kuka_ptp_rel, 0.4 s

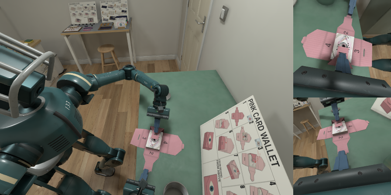R joints 72 50 -85 102 -53 41 -61, 459 -50 18, 3 86 -50, 100 -4 0, 0. L joints 72 53 -68 98 -72 75 -52, 470 157 39, -2 -59 -81, -100 4 0, 0. Torso joints 268. Base. Camera 545 -242 680, -19 69 -70, 97 22 -6

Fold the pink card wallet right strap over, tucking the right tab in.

R: PTP_REL {A1 1.10, A2 -1.44, A3 -0.37, A4 0.09, A5 -0.99, A6 -0.69, A7 2.23}
R: GRIP(0.1)
L: PTP_REL {A1 0.03, A2 -0.01, A3 0.00, A4 0.05, A5 -0.02, A6 0.01, A7 0.07}
L: GRIP(0.4)
